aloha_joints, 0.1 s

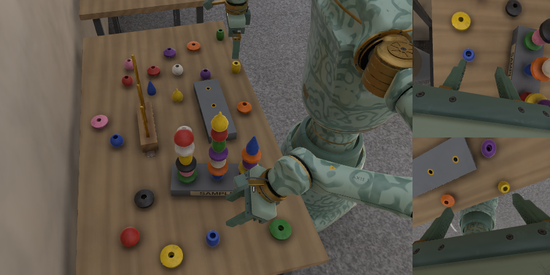R joints 119 38 -104 127 -109 95 -122, 391 -129 180, 0 0 -100, 0 -100 0, 110. L joints 100 99 -103 127 78 -55 47, 451 434 120, 56 -5 -83, -9 -100 -1, 54. Torso joints 245. Base. Camera 529 777 826, -3 -62 -78, -100 6 0
[1.747, 1.723, -1.800, 2.212, 1.354, -0.967, 0.820, 0.49, 2.082, 0.662, -1.809, 2.225, -1.910, 1.664, -2.124, 1.00, 0.245, 0.000, 0.000, 0.000]

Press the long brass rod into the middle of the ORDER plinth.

[1.678, 1.690, -1.898, 2.093, 1.157, -0.699, 0.768, 0.49, 2.082, 0.661, -1.809, 2.225, -1.910, 1.664, -2.124, 1.00, 0.245, 0.000, 0.000, 0.000]
